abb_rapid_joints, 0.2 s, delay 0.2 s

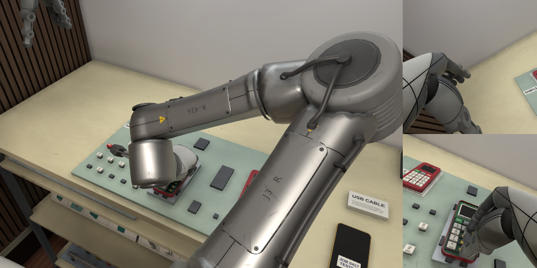R joints 120 53 -104 132 -117 69 -48, 497 -75 46, 12 21 -97, 96 -26 7, 0, tips 18 40 122, 19 60 124, 7 47 75, -11 44 66. L joints 87 68 -34 113 83 -107 60, 595 263 323, 0 0 -100, -100 0 0, 104, tips 9 10 133, 25 -112 135, 7 -113 135, -11 -113 131. Torso joints 555. Camera 25 -299 628, 73 23 -65, 32 -95 2
T_ROB_R: MoveAbsJ [119.7,52.7,-104.5,131.9,-116.9,68.6,-48.1], vmax, fine, tool0;
T_ROB_R: g_MoveTo 0.0;
T_ROB_R: Set_thumb [18.0,40.3,122.4];
T_ROB_R: Set_index [18.9,60.4,124.2];
T_ROB_R: Set_middle [7.1,47.4,75.0];
T_ROB_R: Set_ring [-10.5,44.4,66.4];
T_ROB_L: MoveAbsJ [86.6,68.3,-34.4,113.4,83.2,-107.5,60.1], vmax, fine, tool0;
T_ROB_L: g_MoveTo 103.7;
T_ROB_L: Set_thumb [8.8,9.9,133.1];
T_ROB_L: Set_index [24.9,-112.5,134.8];
T_ROB_L: Set_middle [6.5,-112.6,135.3];
T_ROB_L: Set_ring [-11.3,-113.2,131.3];
Set_torso [554.9];

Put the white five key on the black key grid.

T_ROB_R: MoveAbsJ [119.2,51.8,-104.7,130.6,-116.1,68.6,-48.6], vmax, fine, tool0;
T_ROB_R: Set_thumb [18.0,44.0,120.9];
T_ROB_R: Set_index [19.0,56.8,122.1];
T_ROB_R: Set_middle [7.0,47.3,75.5];
T_ROB_R: Set_ring [-10.5,44.5,66.3];
